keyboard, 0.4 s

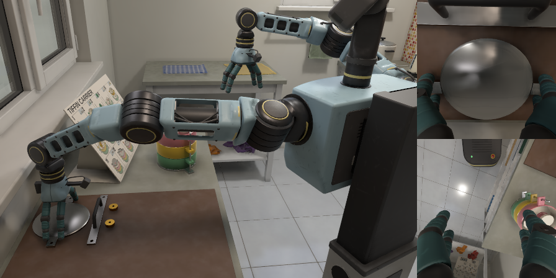R 126 335 1116, 0 100 0, -89 0 -46, 112, tips 19 -66 131, 19 66 131, -19 66 131, -19 -66 131. L -398 619 735, 1 100 0, 13 0 -99, 112, tips 19 84 120, 19 -83 120, -19 -83 120, -19 84 120. Base. Camera 636, 1 44 90, 100 -2 0

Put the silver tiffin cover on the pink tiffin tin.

L> a2 f1 s1
